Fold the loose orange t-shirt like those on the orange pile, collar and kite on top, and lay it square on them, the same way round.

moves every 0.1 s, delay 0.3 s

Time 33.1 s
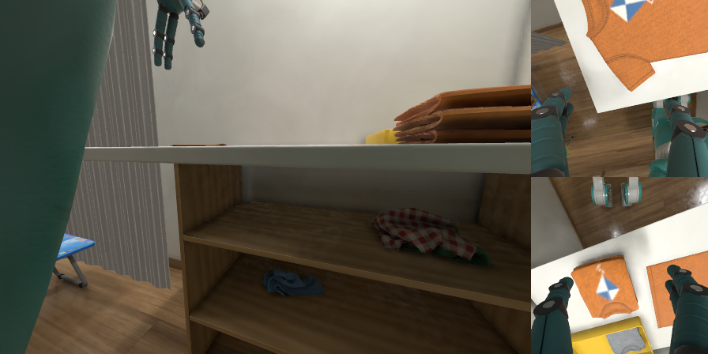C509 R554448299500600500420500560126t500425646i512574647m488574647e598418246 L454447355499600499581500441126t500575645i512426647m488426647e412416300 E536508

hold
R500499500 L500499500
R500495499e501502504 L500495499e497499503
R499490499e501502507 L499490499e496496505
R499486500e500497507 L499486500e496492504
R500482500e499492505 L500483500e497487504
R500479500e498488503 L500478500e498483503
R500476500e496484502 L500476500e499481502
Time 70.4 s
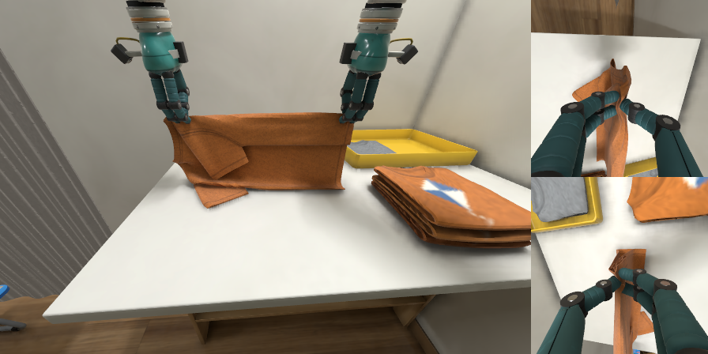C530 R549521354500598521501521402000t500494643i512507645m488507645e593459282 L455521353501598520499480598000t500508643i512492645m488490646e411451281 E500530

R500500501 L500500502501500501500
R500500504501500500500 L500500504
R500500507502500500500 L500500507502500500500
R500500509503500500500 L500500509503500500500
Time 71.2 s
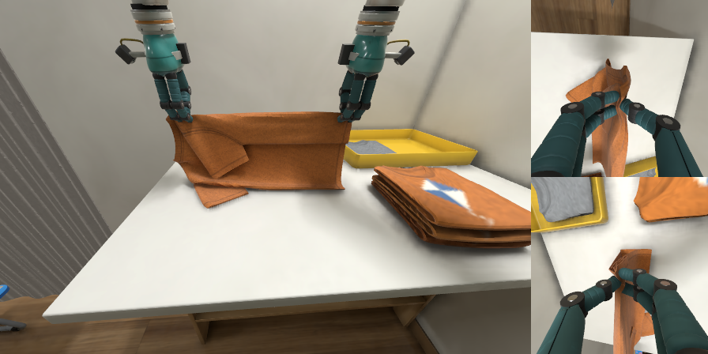C530 R549521357500597524501524403000t500494643i512507645m488507645e592459282 L455521357500597524500476597000t500508643i512492645m488490646e413452282 E500530

R500500516505501501500 L500499516505500500500
R500500515505500500500 L499500515505500500500
R500500513505500500500 L499500514504500500500
R500500511504500500500 L499500511503500500500
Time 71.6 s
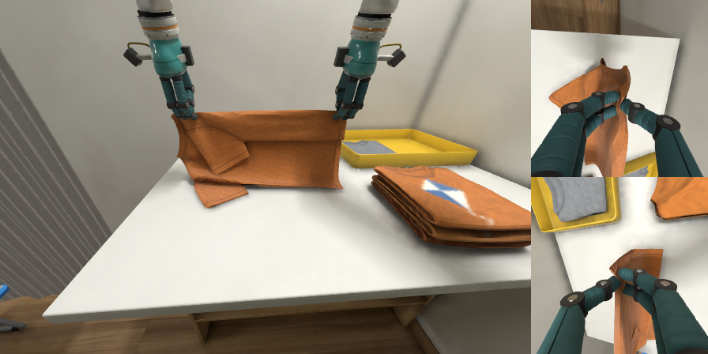C530 R549521364500595531500531405000t500494643i512507645m488507645e589461283 L455521364500595531500469595000t500508644i512492645m488490646e415453283 E500530

R500500508 L500500507503500500500
R500500505501500500500 L500500505
R500499502501500500500 L500500503501500500500
hold
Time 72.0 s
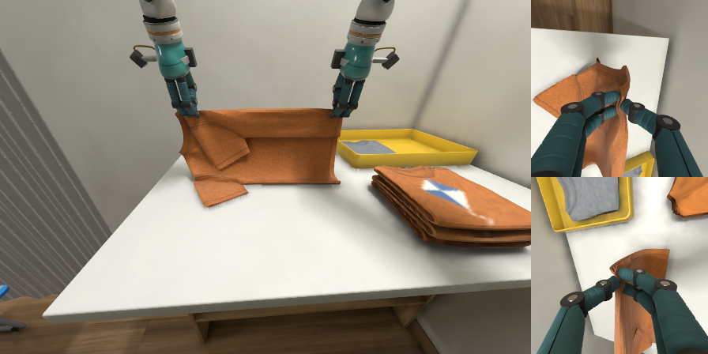C530 R549521370500593536500536407000t500494643i512507645m488507645e587462284 L455521369500593536500464593000t500508644i512492645m488491646e417455284 E500530

R500500500
hold
hold
hold
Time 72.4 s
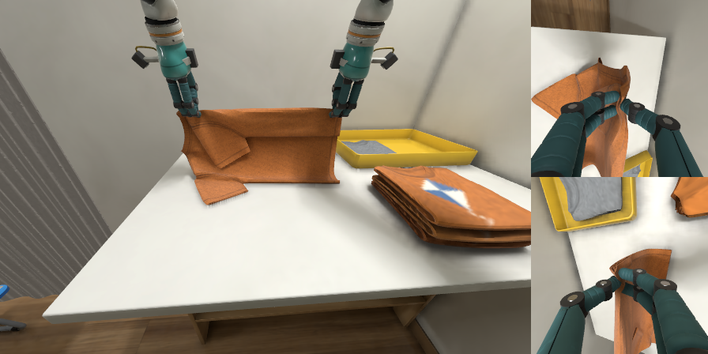C530 R549521371500593537500537407000t500494643i512507645m488507645e586462284 L455521370500593537500463593000t500508644i512492645m488491646e418455285 E500530

hold
R501505490501500500500 L499505490501500500500
R501510479503500500500e523497491 L499510479502500500500
R501514471504500500500 L500514471504500500500
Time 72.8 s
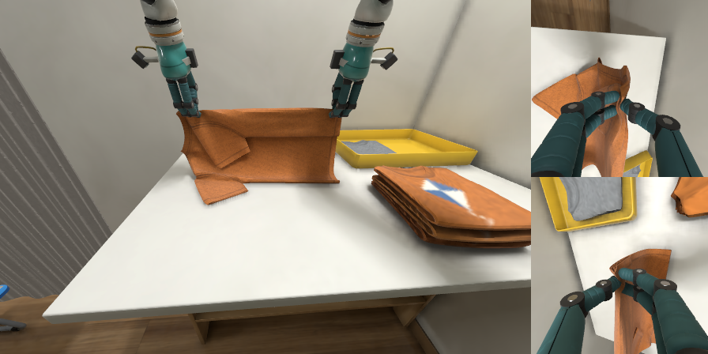C530 R549521371500593537500537407000t500494643i512507645m488507645e586462285 L455521370500593537500463593000t500508644i512492645m488491646e418455285 E500530

R501517467504500500500 L501517467505500500500e476491488
R501524465504500500500 L500524464504500500500
R501525466504500500500 L500525466504500500500
R501526469504500500500 L500527469504500500500
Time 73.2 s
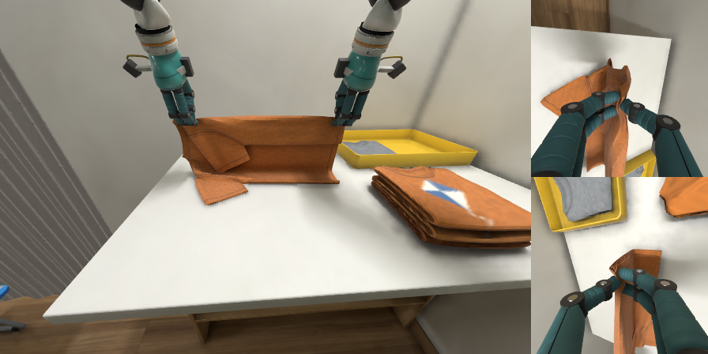C530 R549525361500591542500542409000t500494643i512507645m488507645e594462281 L455526361500591541500459591000t500509644i512492645m488491645e411454281 E500530

R501529472504500500500 L500529472504500500500
R501530476504500500500 L500529476504500500500
R500528479504500500500 L500528479504499500500
R500524483504500500500 L500525483503500500500
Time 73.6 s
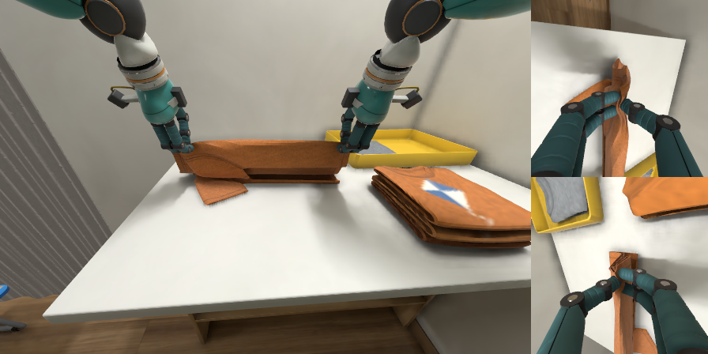C530 R549537347500588547501547412000t500494643i512507645m488507645e605465276 L455537346500588547500453588000t500509644i512492645m488491645e402453277 E500530

R501519488503500500500 L500520487503500500500
R501514492502500500500 L500514491503500500500
R500510494502500500500 L500510494502500500500e500505500
R500505497 Li500516493
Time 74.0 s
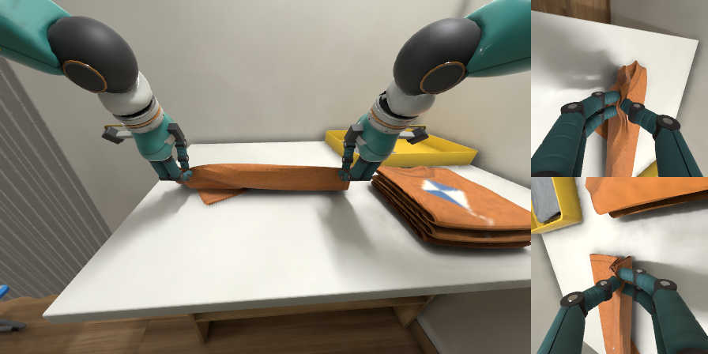C530 R549548338500585553501553415000t500494643i512507645m488507645e609472273 L455548338500585552500448585000t500509644i512492645m488491645e398460276 E500530

hold
hold
hold
hold
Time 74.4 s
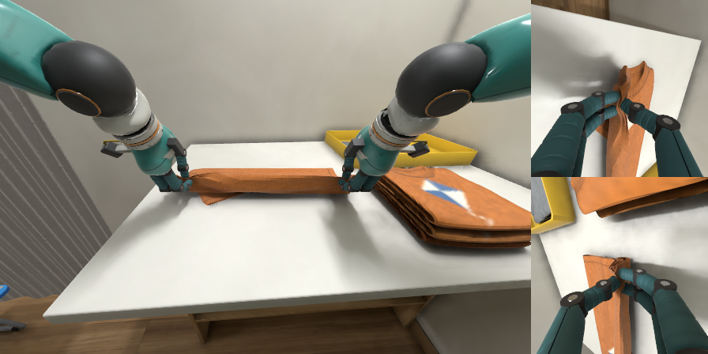C530 R549552336500584555501555416000t500494643i512507645m488507645e610475272 L455552336500584554499446584000t500509644i512492645m488491645e398463276 E500530

L500500500
R500502498501500500500 L500502499501500500500
R500506495503500500500 L499506496503500500500
R501510493505500500500 L499510493505500500500
R501511493506500500500 L500512492506500500500
R501511494507501500500 L500512493507500500500
R500510495507500501500 L500511494507500500500
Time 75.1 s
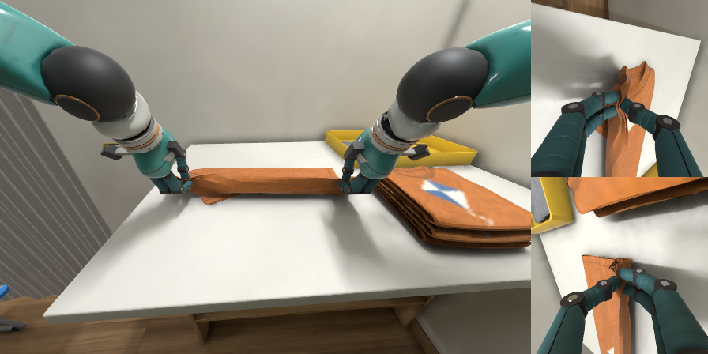C530 R549553335500583556501556417000t500494643i512506645m488507645e610476271 L455553335500583556499444583000t500509644i512492645m488491645e398464275 E500530

R500509495506500501500 L500509495506500500500
R500507497504500500500 L500507497504500500500
R500504499 L500504499502500500500
R500502500501500500500
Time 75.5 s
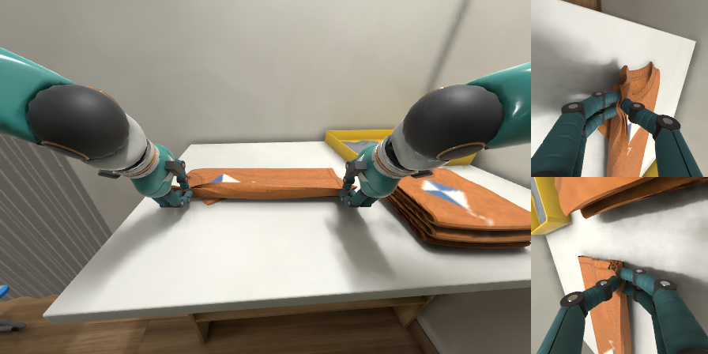C530 R549557333500577564500564423000t500494643i512506645m488507644e612482269 L455558332500577563499437577000t500509644i512492645m488491645e396471274 E500530

hold
hold
hold
hold
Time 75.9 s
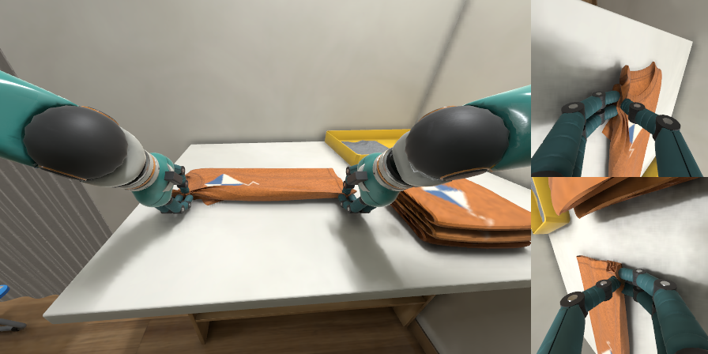C530 R549559332499574567500567426000t500494643i512506645m488507644e612484268 L455560331500575566499434575000t500509644i512492645m488491645e396474274 E500530

hold
hold
R501499500
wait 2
R500500500
hold
R499500499 L500500499
R499500496 L501500496
R499500496t500515491i500488494m500488494 L501500496t500482490i500513494m500514494
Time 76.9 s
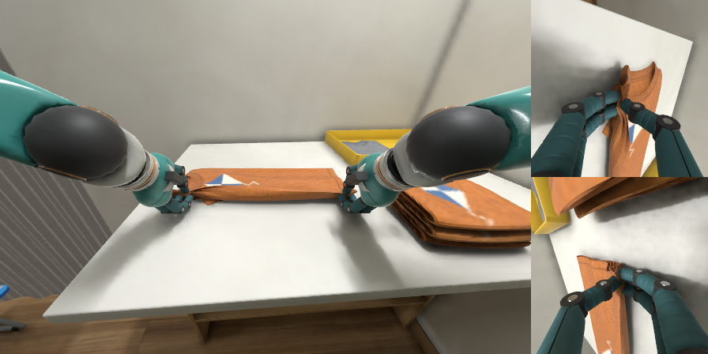C530 R549559332499574567500567426000t500494643i512506645m488507644e612484268 L455560331500575566499434575000t500509644i512492645m488491645e396474274 E500530

R500499498t500506497i500495498m500495498 L501499498t500491496i500506498m500507498
R500498500t500491502i500508502m500507502 L500498500t500506501i500493501m500494501
R500497501t500490503 L500497501t500507501e502496502
R499497501t500484503i500515502m500514502 L500497501t500513501i500487501m500487501e502496502
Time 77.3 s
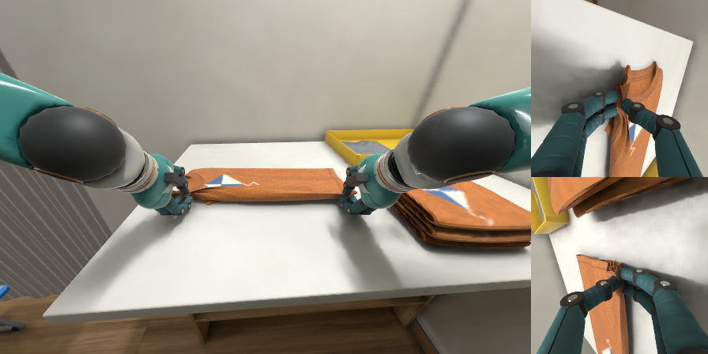C530 R549559331499574567500567426000t500494643i512507645m488507645e612484268 L456560330500575566499434575000t500509644i512492645m488491645e396474274 E500530

R499498501t500492502i500507501m500507501 L500498501t500508501i500494501m500494501e501498501
R500497501t500492500i500508500m500509500 L500498501t500508500i500491500m500492500e501498500
R500497501t500498500i500502500m500502500 L500498501t500502500i500498500m500498500
R500497501499500500500t500494500i500507500m500507500 L501497501t500506500i500493500m500493500
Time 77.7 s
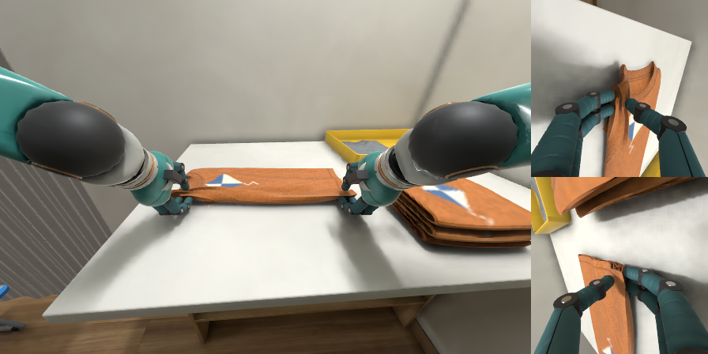C530 R548558331499574567500567426018t500481646i512517647m488517647e612484268 L455559330500575566499434575018t500519645i512483646m488483646e396473274 E500530

R500498499498500500500t500498500i500502500m500502500 L500497500499500500500t500502500i500498500m500498500
R500496497497500500500t500494500i500507500m500507500 L500495497498500500500t500506500i500493500m500494500
R500495493496500500500t500499500i500501500m500501500 L500494493496500500500t500501500i500499500m500499500
R500493489495500500500t500494500i500506500m500506500 L500493489494500500500t500505500i500494500m500494500
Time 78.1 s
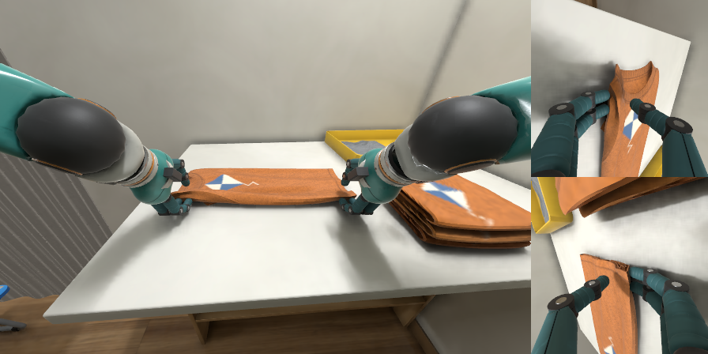C530 R548557331499575566500566425030t500476646i512523647m488523647e612483268 L456558331500575566499434575030t500525645i512477646m488477647e396472274 E500530

R500491486493500500500t500499500i500501500m500501500 L500491486492500500500t500501500i500499500m500499500
R500488485490500499500t500494500i500506500m500506500e502480502 L501488485490500500500t500506500i500494500m500494500
R501484485489500499500t500499500i500501500m500501500 L500485485489500500500t500501500i500499500m500499500
R500481486488500500500t500494500i500506500m500506500 L500481486488500500500t500506500i500494500m500494500
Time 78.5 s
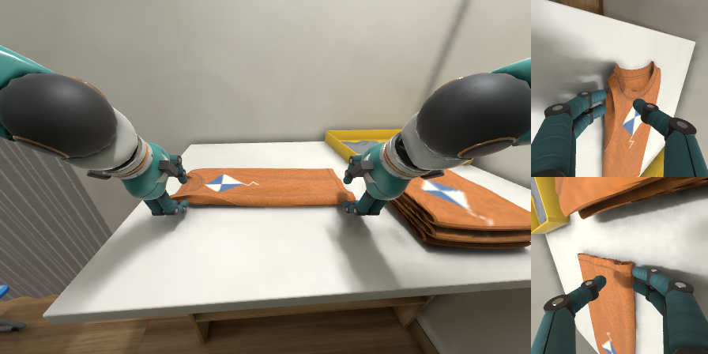C530 R548554328499579561500561421038t500472646i512527647m488527647e613480268 L456555327500579561499439579038t500528645i512473646m488473647e395469274 E500530

R500477488486500500500t500499500i500500499m500501500 L500477488487500500500t500501500i500499500m500499500e501472497
R500474491485500500500t500494500i500506500m500506500 L501474491485500500500t500506500i500494500m500494500
R500472495484500500500 L500472495484500500500t500504500
R500474497485500500500 L500473497485500500500
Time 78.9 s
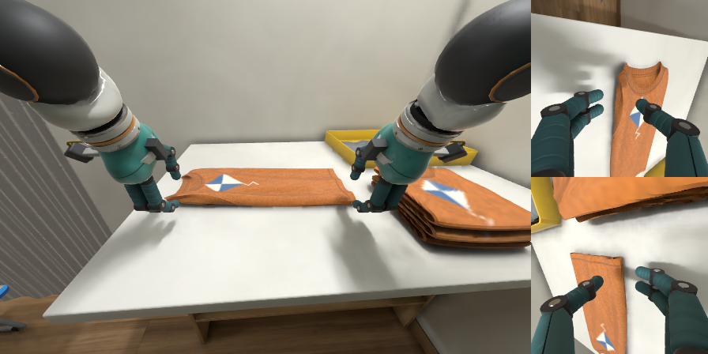C530 R549547321500588547500547412046t500468646i512531647m488531647e614471268 L456548320500589546499454589046t500533645i512469647m488469647e394460272 E500530

R500475499487500500500i500502500 L500475499487500500500
R500481500490500500500 L500482500489500500500
R499488500493499500500 L500489500493500500500
R499495500496499500500 L500495500496500500500
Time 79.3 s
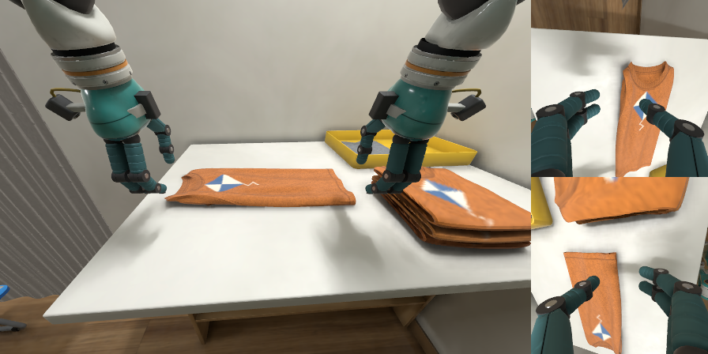C530 R549536318500596527500527404055t500463646i512535647m488535647e613461269 L456536318500596526500474596055t500537645i512465646m488465647e395449271 E500530

R500498500498500500500
hold
hold
hold
